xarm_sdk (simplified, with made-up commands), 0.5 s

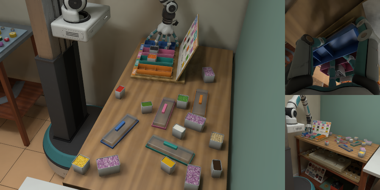R 482 254 50, -11 -3 -99, 15 -99 1, 61, tips 0 -40 146, 90 -29 144, 23 30 146, -22 30 146, -95 -31 143. Base. Camera 823 -1297 954, -22 74 -64, 95 30 2
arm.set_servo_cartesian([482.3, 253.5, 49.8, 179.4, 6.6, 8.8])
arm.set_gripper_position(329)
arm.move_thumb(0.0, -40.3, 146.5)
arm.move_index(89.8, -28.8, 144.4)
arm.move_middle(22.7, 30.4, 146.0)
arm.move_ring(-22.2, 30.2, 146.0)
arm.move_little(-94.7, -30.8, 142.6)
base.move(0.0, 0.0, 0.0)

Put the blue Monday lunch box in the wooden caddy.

arm.set_servo_cartesian([483.6, 252.7, 46.8, 180.3, 7.4, 8.9])
arm.set_gripper_position(328)
arm.move_thumb(0.0, -41.5, 146.5)
arm.move_index(89.0, -28.6, 144.8)
arm.move_middle(23.1, 30.4, 146.5)
arm.move_ring(-23.2, 29.9, 145.9)
arm.move_little(-94.7, -30.4, 143.1)
